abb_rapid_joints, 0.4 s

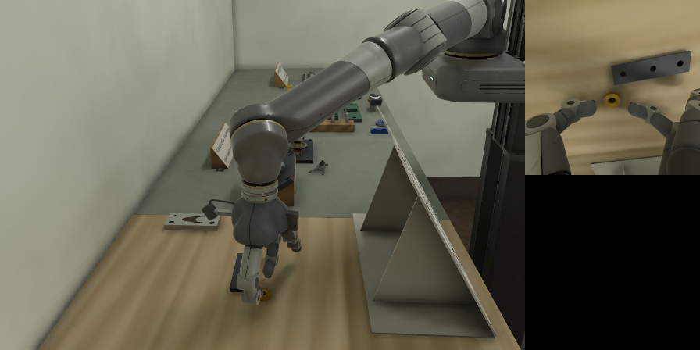R joints -64 90 -48 29 27 84 118, 522 608 25, 0 0 -100, -18 -98 0, 48, tips 0 -37 158, 30 125 157, 0 35 160, -30 125 157. Torso joints 867. Base. Camera 411 1360 552, 13 -91 -38, -99 -13 -3
MoveAbsJ [-63.7,89.8,-47.5,29.1,26.8,84.2,117.6], vmax, fine, tool0;
g_MoveTo 48.3;
Set_thumb [0.0,-37.0,158.3];
Set_index [30.3,124.9,156.9];
Set_middle [0.0,34.6,160.4];
Set_ring [-30.3,124.7,157.1];
Set_torso [866.6];
Set_base [0.0,0.0,0.0];

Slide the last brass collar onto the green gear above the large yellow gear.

MoveAbsJ [-63.4,90.3,-47.4,28.4,26.8,84.1,117.6], vmax, fine, tool0;
g_MoveTo 47.5;
Set_thumb [0.0,-35.6,158.3];
Set_index [30.3,124.8,157.0];
Set_middle [0.0,33.2,160.4];
Set_ring [-30.3,124.4,157.6];
